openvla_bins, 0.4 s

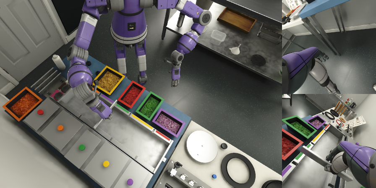R -195 111 926, -15 39 91, 82 57 -11, 2, tips 15 38 125, 24 55 125, 6 55 125, -10 43 56. L 245 -122 1351, -8 22 97, -17 -96 20, 96, tips 15 12 123, 21 -106 124, 4 -106 125, -13 -107 122. Base. Camera 1894, 3 -45 -89

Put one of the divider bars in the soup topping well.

179 165 131 130 125 130 0 128 128 128 128 127 128 128 128 128 128 129 127 128 128 128 128 128 128 255 128 128 128 128 128 128 128 128 128 128 128 128 128 128 128
